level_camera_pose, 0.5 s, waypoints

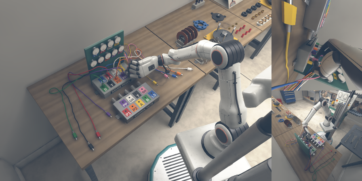R -6 970 856, -83 32 47, -50 -1 -87, 1, tips 25 49 155, 27 80 157, 9 65 87, -14 62 78, -32 60 71. Base. Camera 1059, 4 82 57, 100 -5 0
R499743464417532547450499413001t500500500i500500500m500500500r500500500l500500500 B500500500

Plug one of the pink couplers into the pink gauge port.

R499744464418533546450498413000t501511495i502488494m501500501r499500501
